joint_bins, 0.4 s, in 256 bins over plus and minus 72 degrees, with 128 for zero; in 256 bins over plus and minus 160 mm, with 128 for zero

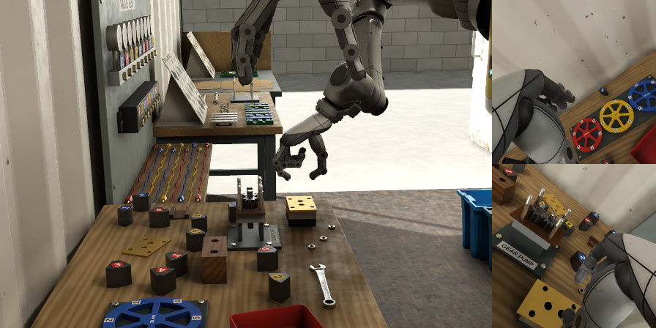R joints 65 87 -122 139 -7 -53 114, 436 -326 950, 0 0 -100, 100 1 0, 24, tips 15 23 123, 17 79 124, 7 47 81, -11 43 71. L joints 86 102 -68 122 -92 67 -136, 499 342 1266, 0 0 -100, -100 0 0, 104, tips 9 10 133, 25 -112 135, 6 -113 135, -11 -113 131. Torso joints 832. Base. Camera 570 1071 1349, -1 -97 -25, -100 2 -2

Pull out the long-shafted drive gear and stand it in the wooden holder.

132 132 129 133 134 127 123 35 128 131 128 129 125 128 128 128 128 128 128 128 128 128 128 128 128 128 128 255 128 128 128 128 128 128 128 128 128 128 128 128 128 128 128 128
